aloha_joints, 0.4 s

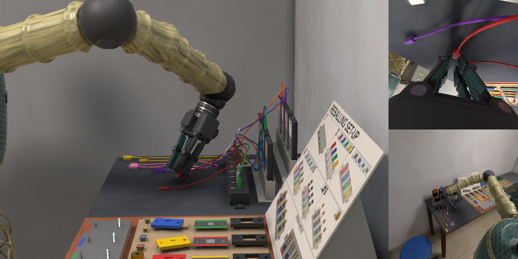R joints 113 45 49 102 -64 -96 22, 626 -324 43, -54 -22 -81, 39 -92 -1, 15. Torso joints 564. Base. Camera 284 -1889 521, 23 94 -23, 97 -24 -3
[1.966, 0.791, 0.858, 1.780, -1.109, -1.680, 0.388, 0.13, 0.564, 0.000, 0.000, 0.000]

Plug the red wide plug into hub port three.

[1.977, 0.757, 0.836, 1.832, -1.237, -1.734, 0.197, 0.00, 0.564, 0.000, 0.000, 0.000]
